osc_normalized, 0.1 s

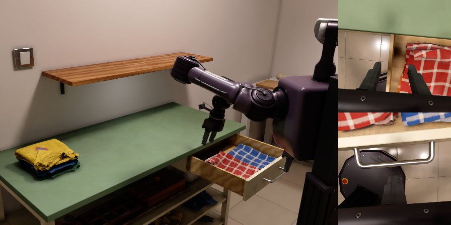R 260 -54 751, 13 9 -99, 58 -82 0, 0. L 410 284 842, 14 18 -97, 58 -81 -6, 48. Base. Camera -992 791 1492, 92 -21 -33, -20 -98 4

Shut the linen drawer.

[-0.008, -0.005, -0.098, 0.000, 0.000, 0.000, 1.00, -0.042, 0.047, -0.003, 0.000, 0.000, 0.000, 0.13, 0.000, 0.000, 0.000]
